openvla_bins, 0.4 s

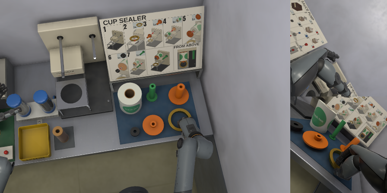R 167 146 1470, -5 21 98, -25 -95 19, 8, tips 17 33 123, 24 57 125, 6 56 125, -13 40 63. L -456 6 1093, 73 -67 9, 66 67 -35, 96, tips 17 13 122, 29 -106 123, 6 -107 125, -18 -107 121. Base. Camera 2228, 1 -36 -93

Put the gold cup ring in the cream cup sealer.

121 116 105 131 120 124 0 128 129 127 128 127 127 128 126 128 128 128 126 128 128 128 128 128 128 255 128 128 128 128 128 128 128 128 128 128 128 128 128 128 128
